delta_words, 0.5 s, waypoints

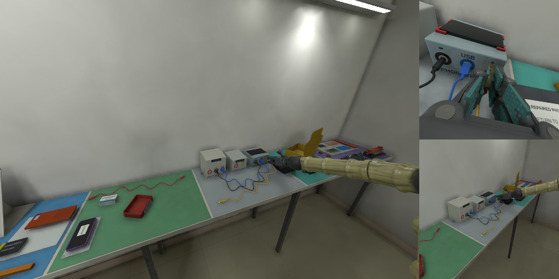R 461 565 902, -27 44 86, 95 0 30, 11. Camera 639, 0 40 92, 100 0 0

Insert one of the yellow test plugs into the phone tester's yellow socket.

R right 1 up 1 away 1 tipaway 0 close 11
